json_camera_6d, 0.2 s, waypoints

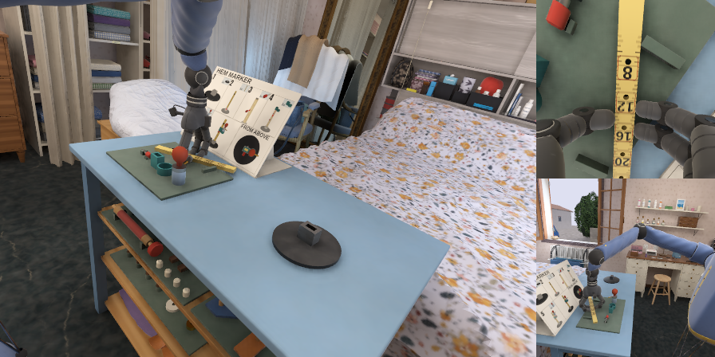R -245 -63 985, -17 88 43, 28 -38 88, 23, tips 0 -24 158, 15 21 160, -15 21 160. Base. Camera 422, 18 -89 -43
{"arm": {"position": [-0.245, -0.063, 0.985], "rotation": [-0.946, -0.272, 0.179, 0.276, -0.379, 0.883], "gripper": 0.023, "thumb": [0.000, -0.024, 0.158], "index": [0.015, 0.021, 0.160], "middle": [-0.015, 0.021, 0.160]}, "base": [0.000, 0.000, 0.000]}

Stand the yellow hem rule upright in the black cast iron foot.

{"arm": {"position": [-0.246, -0.058, 0.986], "rotation": [-0.946, -0.271, 0.179, 0.275, -0.377, 0.884], "gripper": 0.023, "thumb": [0.000, -0.028, 0.158], "index": [0.015, 0.017, 0.160], "middle": [-0.015, 0.021, 0.161]}, "base": [0.000, 0.000, 0.000]}
